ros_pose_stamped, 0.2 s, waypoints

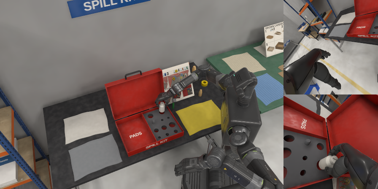R 486 -225 113, 3 -2 -100, 100 5 3, 36, tips 14 20 124, 23 71 125, 7 72 125, -10 43 56, -22 42 51. L 268 396 337, 0 0 -100, -100 0 0, 96, tips 15 12 123, 21 -106 124, 4 -106 125, -13 -107 122, -28 -104 102. Base. Camera 341 983 1484, 17 -68 -71, -98 -19 -5
right_pose: {position: {x: 0.4863, y: -0.2253, z: 0.1132}, orientation: {x: 0.690, y: 0.723, z: 0.003, w: 0.017}}
right_gripper: {position: 0.0360}
right_thumb: {thumb_x: 0.0144, thumb_y: 0.0203, thumb_z: 0.1240}
right_index: {index_x: 0.0235, index_y: 0.0708, index_z: 0.1250}
right_middle: {middle_x: 0.0071, middle_y: 0.0718, middle_z: 0.1251}
right_ring: {ring_x: -0.0100, ring_y: 0.0432, ring_z: 0.0557}
right_little: {little_x: -0.0220, little_y: 0.0422, little_z: 0.0507}
left_pose: {position: {x: 0.2684, y: 0.3962, z: 0.3369}, orientation: {x: 0.707, y: -0.707, z: 0.000, w: 0.000}}
left_gripper: {position: 0.0960}
left_thumb: {thumb_x: 0.0150, thumb_y: 0.0120, thumb_z: 0.1231}
left_index: {index_x: 0.0211, index_y: -0.1057, index_z: 0.1242}
left_middle: {middle_x: 0.0040, middle_y: -0.1062, middle_z: 0.1253}
left_ring: {ring_x: -0.0126, ring_y: -0.1069, ring_z: 0.1215}
left_little: {little_x: -0.0281, little_y: -0.1044, little_z: 0.1022}
base: {forward: 0.0000, left: 0.0000, turn_left: 0.000}

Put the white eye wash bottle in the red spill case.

right_pose: {position: {x: 0.4857, y: -0.2246, z: 0.1068}, orientation: {x: 0.690, y: 0.723, z: 0.003, w: 0.017}}
right_gripper: {position: 0.0211}
right_thumb: {thumb_x: 0.0160, thumb_y: 0.0447, thumb_z: 0.1170}
right_index: {index_x: 0.0224, index_y: 0.0596, index_z: 0.1228}
right_middle: {middle_x: 0.0061, middle_y: 0.0584, middle_z: 0.1207}
right_ring: {ring_x: -0.0101, ring_y: 0.0435, ring_z: 0.0557}
right_little: {little_x: -0.0214, little_y: 0.0413, little_z: 0.0511}
left_pose: {position: {x: 0.2684, y: 0.3961, z: 0.3370}, orientation: {x: 0.707, y: -0.707, z: 0.001, w: 0.001}}
